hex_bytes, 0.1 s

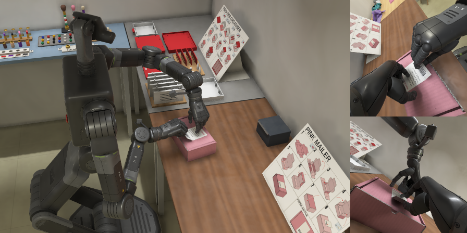R 53 1188 1296, 65 70 29, 64 -71 29, 3, tips 15 33 124, 17 57 125, 6 44 64, -10 42 58, -22 41 52. L 97 1198 1344, -10 97 20, -43 -23 87, 28, tips 15 -16 124, 15 -75 125, 6 -44 75, -10 -41 66, -21 -39 59. Base. Camera 2088, 1 65 76, 100 -1 0

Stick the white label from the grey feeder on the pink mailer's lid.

800800800800800800E2A8008008008008008008008008008008048178027FD811800800800800800800A47800800800800800800800800800800800800800800800800800800
